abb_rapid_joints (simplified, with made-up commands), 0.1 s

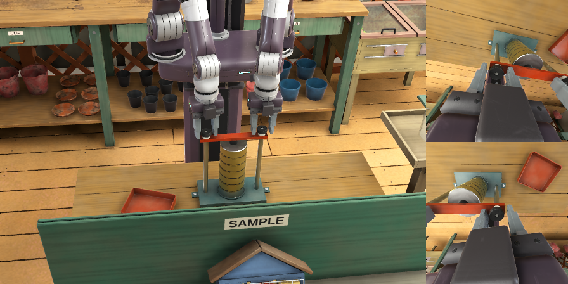R joints -16 15 32 99 0 33 5, 409 -87 263, 0 0 -100, 20 -98 0, 44. L joints -17 16 29 101 0 33 17, 409 86 263, 1 0 -100, 1 -100 0, 44. Torso joints 834. Base. Camera 1605 -217 1168, -78 10 -62, 11 99 2
T_ROB_R: MoveAbsJ [-16.3,15.0,32.2,99.0,0.3,33.4,4.6], v10, fine, tool0;
T_ROB_R: g_MoveTo 43.5;
T_ROB_L: MoveAbsJ [-16.5,16.4,29.5,100.8,0.0,32.8,17.3], v10, fine, tool0;
T_ROB_L: g_MoveTo 44.2;
Set_torso [833.8];
Set_base [0.0,0.0,0.0];

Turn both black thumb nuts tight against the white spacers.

T_ROB_R: MoveAbsJ [-16.5,14.9,32.2,99.1,-0.1,33.2,-23.3], v10, fine, tool0;
T_ROB_L: MoveAbsJ [-16.7,16.2,29.6,100.9,-0.2,32.4,46.2], v10, fine, tool0;
